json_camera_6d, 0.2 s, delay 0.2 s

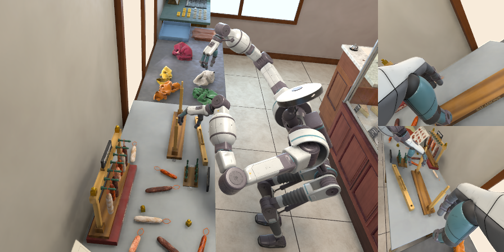R 136 -419 2118, -8 78 62, -74 38 -56, 37, tips 22 29 153, 30 87 155, 6 86 154. L 1 -15 1846, -31 71 63, 94 30 13, 72, tips 21 -13 154, 30 -103 155, 5 -107 155. Base. Camera 1332, 8 -78 -62
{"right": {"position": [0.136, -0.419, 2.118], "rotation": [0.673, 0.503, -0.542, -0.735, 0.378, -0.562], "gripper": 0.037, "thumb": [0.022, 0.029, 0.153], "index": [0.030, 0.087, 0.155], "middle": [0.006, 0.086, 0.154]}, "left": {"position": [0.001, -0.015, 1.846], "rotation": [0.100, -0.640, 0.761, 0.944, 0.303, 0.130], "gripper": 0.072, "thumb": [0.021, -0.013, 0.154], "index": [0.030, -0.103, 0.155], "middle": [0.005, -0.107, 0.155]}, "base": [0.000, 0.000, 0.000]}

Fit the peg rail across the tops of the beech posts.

{"right": {"position": [0.136, -0.418, 2.118], "rotation": [0.673, 0.503, -0.542, -0.735, 0.378, -0.563], "gripper": 0.037, "thumb": [0.022, 0.029, 0.153], "index": [0.030, 0.087, 0.155], "middle": [0.006, 0.086, 0.154]}, "left": {"position": [0.061, 0.004, 1.922], "rotation": [-0.039, -0.643, 0.765, 0.988, 0.089, 0.125], "gripper": 0.052, "thumb": [0.021, -0.023, 0.154], "index": [0.030, -0.093, 0.155], "middle": [0.005, -0.096, 0.155]}, "base": [0.000, 0.000, 0.000]}
